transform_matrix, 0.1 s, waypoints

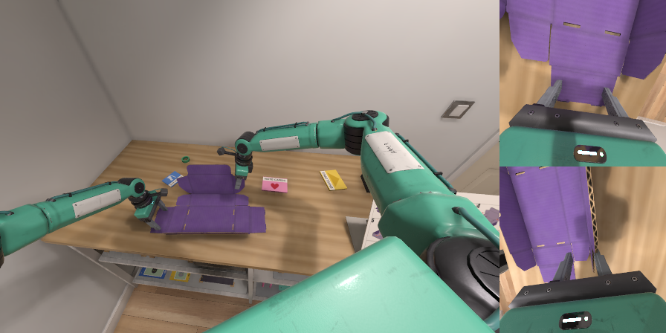R 645 -195 114, 2 21 -98, 93 -36 -6, 41. L 666 153 16, -8 -18 -98, -92 40 0, 80. Base. Head -23 45. Camera 123 -33 749, 66 -28 -70, -39 -92 0
right matrix: 0.367 0.930 0.024 0.645 0.907 -0.363 0.214 -0.195 0.208 -0.057 -0.977 0.114; gripper: 0.041
left matrix: -0.390 -0.917 -0.081 0.666 -0.898 0.399 -0.185 0.153 0.201 0.000 -0.980 0.016; gripper: 0.080
base: 0.000 0.000 0.000
head: -0.400 0.781

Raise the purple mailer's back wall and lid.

right matrix: 0.367 0.930 0.019 0.647 0.908 -0.362 0.212 -0.195 0.204 -0.061 -0.977 0.112; gripper: 0.014
left matrix: -0.371 -0.925 -0.079 0.665 -0.904 0.380 -0.196 0.151 0.211 -0.001 -0.977 -0.008
head: -0.398 0.781
